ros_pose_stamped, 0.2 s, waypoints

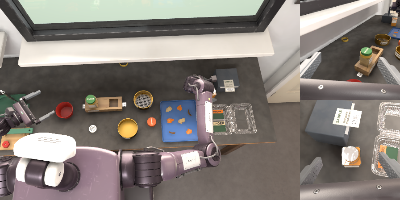R 492 -571 113, 17 -60 -78, -96 -27 -1, 110. L 421 236 222, 58 -78 -25, -81 -56 -15, 110. Base. Camera -5 -229 1309, 36 -2 -93, -5 -100 0
right_pose: {position: {x: 0.4916, y: -0.5713, z: 0.1132}, orientation: {x: 0.751, y: -0.571, z: 0.266, w: 0.198}}
right_gripper: {position: 0.1100}
left_pose: {position: {x: 0.4214, y: 0.2358, z: 0.2218}, orientation: {x: 0.677, y: -0.409, z: 0.567, w: 0.230}}
left_gripper: {position: 0.1100}
base: {forward: 0.0000, left: 0.0000, turn_left: 0.000}

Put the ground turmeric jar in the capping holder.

right_pose: {position: {x: 0.4906, y: -0.5771, z: 0.1171}, orientation: {x: 0.741, y: -0.577, z: 0.270, w: 0.212}}
left_pose: {position: {x: 0.4215, y: 0.2360, z: 0.2218}, orientation: {x: 0.676, y: -0.409, z: 0.568, w: 0.230}}
